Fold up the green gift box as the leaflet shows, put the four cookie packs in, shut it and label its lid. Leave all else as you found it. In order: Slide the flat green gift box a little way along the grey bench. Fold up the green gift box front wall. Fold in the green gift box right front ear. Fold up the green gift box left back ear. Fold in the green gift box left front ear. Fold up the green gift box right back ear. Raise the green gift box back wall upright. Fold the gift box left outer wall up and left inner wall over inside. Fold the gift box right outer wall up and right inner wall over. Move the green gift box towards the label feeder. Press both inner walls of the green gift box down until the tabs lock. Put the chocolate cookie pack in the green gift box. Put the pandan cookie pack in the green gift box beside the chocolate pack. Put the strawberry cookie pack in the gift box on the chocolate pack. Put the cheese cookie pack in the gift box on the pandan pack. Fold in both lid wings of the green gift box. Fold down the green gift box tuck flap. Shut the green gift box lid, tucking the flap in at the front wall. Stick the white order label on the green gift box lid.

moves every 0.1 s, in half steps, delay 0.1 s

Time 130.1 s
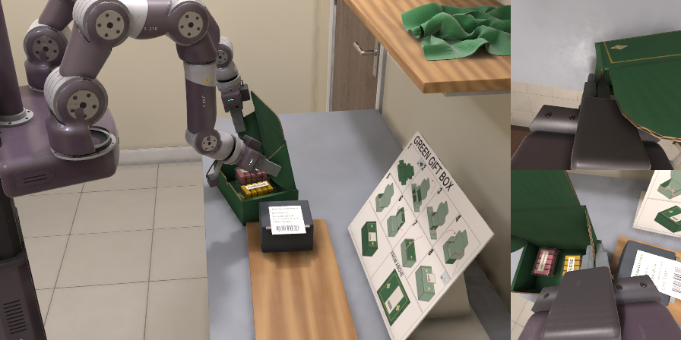C529 R507691595572559536547497412006e458588569 L485688649520598508512506401006e431576637

R493496520510542505500 L508498468486436497500
R493496514508526502500 L505498478492458498500
R496496506504510500500 L501498488496484500500
hold
hold
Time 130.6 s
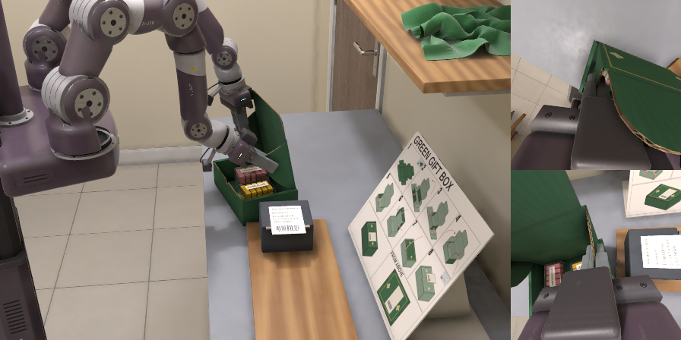C529 R506691598577561519522503402006e452587580 L486688644518598507550497413006e432577634

hold
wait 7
R490506497505498484500 L489510489503494484510
R482514493510496471500 L479520485506490470503
R478518491512494467500 L475524483498496466500
R480522491512492467500 L479524483490504463500
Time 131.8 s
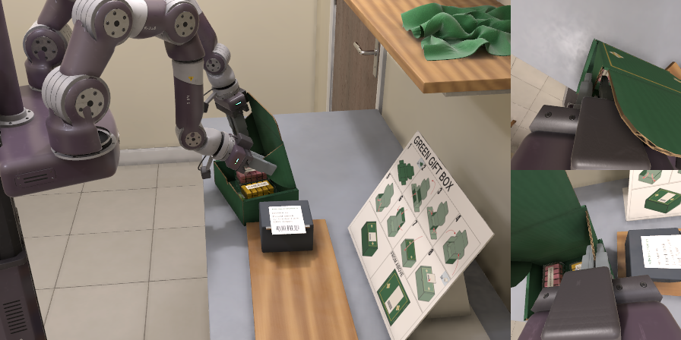C529 R504693597585548523524504403006e452598582 L484691642531595509553491415009e426579632

R482524491510492467500 L478526493496508464500
R484526491508492468500 L476528499504508468500
R490518493505494480500 L482520499505506478500e502508502
R494510496 L488510499
R500504500500500498500 L499508512508498494500
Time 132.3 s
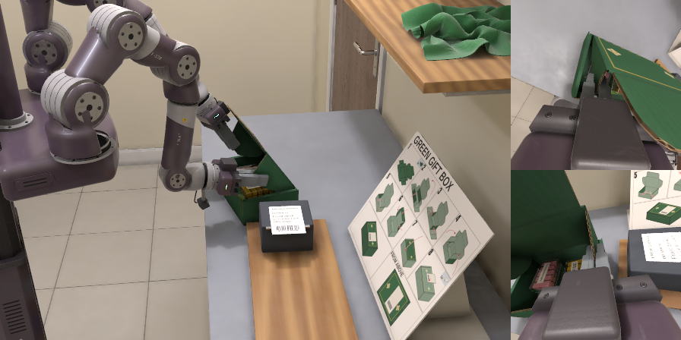C529 R500697595592523531531504405006e452616582 L480695639555583503542475413011e413587633

hold
R496500498
hold
hold
hold
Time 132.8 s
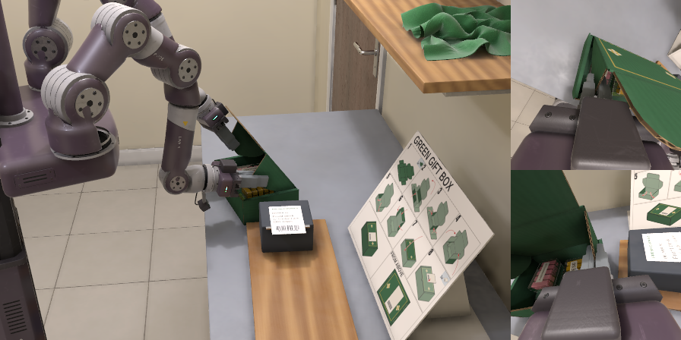C529 R500698595592522531531504405006e452617582 L480697641556583506543478412009e415587633

L498500496
hold
L498500496
hold
hold
L494498496500502500513
